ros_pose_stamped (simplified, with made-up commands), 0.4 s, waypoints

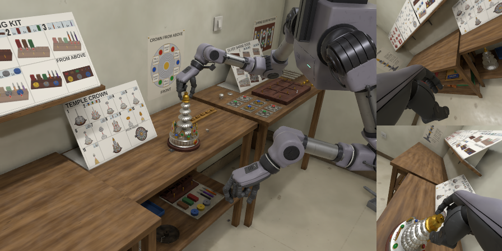R 465 -383 252, 0 0 -100, 89 46 0, 23, tips 15 21 124, 23 73 126, 5 43 74, -11 40 66, -27 38 60. L 297 289 197, 6 6 -100, -100 5 -5, 40, tips 15 -19 124, 23 -75 125, 5 -74 125, -11 -40 66, -27 -38 59. Base. Camera 499 1170 888, -3 -89 -45, -100 1 5
right_pose: {position: {x: 0.4649, y: -0.3834, z: 0.2517}, orientation: {x: -0.517, y: -0.856, z: 0.000, w: 0.000}}
right_gripper: {position: 0.0225}
right_thumb: {thumb_x: 0.0149, thumb_y: 0.0205, thumb_z: 0.1244}
right_index: {index_x: 0.0228, index_y: 0.0726, index_z: 0.1258}
right_middle: {middle_x: 0.0050, middle_y: 0.0434, middle_z: 0.0742}
right_ring: {ring_x: -0.0113, ring_y: 0.0401, ring_z: 0.0660}
right_little: {little_x: -0.0271, little_y: 0.0377, little_z: 0.0598}
left_pose: {position: {x: 0.2967, y: 0.2885, z: 0.1968}, orientation: {x: -0.691, y: 0.722, z: 0.003, w: 0.042}}
left_gripper: {position: 0.0400}
left_thumb: {thumb_x: 0.0147, thumb_y: -0.0193, thumb_z: 0.1243}
left_index: {index_x: 0.0230, index_y: -0.0746, index_z: 0.1253}
left_middle: {middle_x: 0.0050, middle_y: -0.0741, middle_z: 0.1251}
left_ring: {ring_x: -0.0113, ring_y: -0.0401, ring_z: 0.0658}
left_little: {little_x: -0.0271, little_y: -0.0377, little_z: 0.0594}
base: {forward: 0.0000, left: 0.0000, turn_left: 0.000}

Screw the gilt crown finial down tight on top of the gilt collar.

right_pose: {position: {x: 0.4648, y: -0.3824, z: 0.2507}, orientation: {x: -0.529, y: -0.849, z: 0.000, w: 0.000}}
right_gripper: {position: 0.0101}
right_thumb: {thumb_x: 0.0150, thumb_y: 0.0290, thumb_z: 0.1244}
right_index: {index_x: 0.0214, index_y: 0.0627, index_z: 0.1258}
right_middle: {middle_x: 0.0050, middle_y: 0.0434, middle_z: 0.0748}
right_ring: {ring_x: -0.0113, ring_y: 0.0401, ring_z: 0.0666}
right_little: {little_x: -0.0271, little_y: 0.0377, little_z: 0.0602}
left_pose: {position: {x: 0.2967, y: 0.2884, z: 0.1968}, orientation: {x: -0.691, y: 0.722, z: 0.003, w: 0.042}}
left_gripper: {position: 0.0405}
left_thumb: {thumb_x: 0.0148, thumb_y: -0.0193, thumb_z: 0.1244}
left_ring: {ring_x: -0.0115, ring_y: -0.0400, ring_z: 0.0659}
left_little: {little_x: -0.0275, little_y: -0.0380, little_z: 0.0585}
base: {forward: 0.0001, left: 0.0001, turn_left: 0.000}
